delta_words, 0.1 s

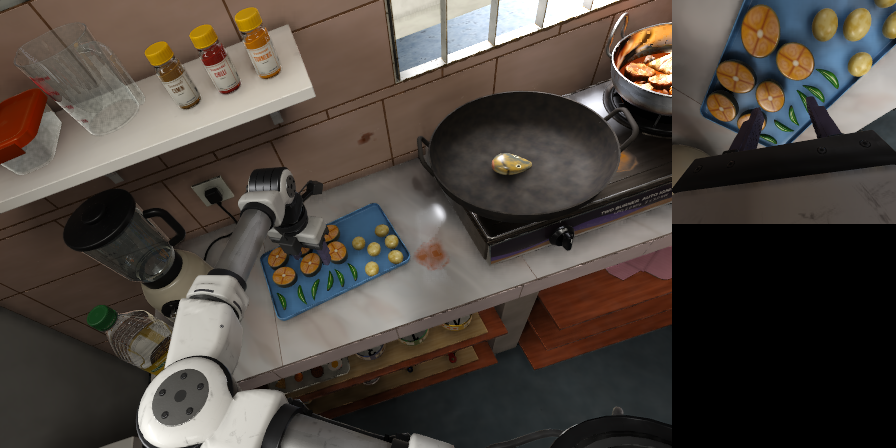R -215 664 427, 1 100 -1, 94 -1 -33, 60. Base. Camera 1382, -19 78 59, 97 24 0

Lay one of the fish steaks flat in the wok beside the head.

R left 17 down 5 away 11 ccw 3 tipleft 1 B500500500
